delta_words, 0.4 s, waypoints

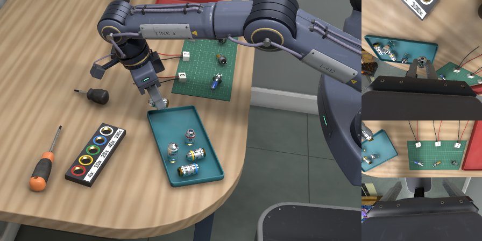R 173 718 1227, 0 100 0, 6 0 100, 110. L 7 860 1041, 40 91 4, -26 7 96, 22. Camera 944, 4 66 75, 100 -7 0

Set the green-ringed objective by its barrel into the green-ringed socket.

R right 0 tipaway 0 L left 44 up 2 near 33 tipnear 12 ccw 5 tipleft 22 close 7
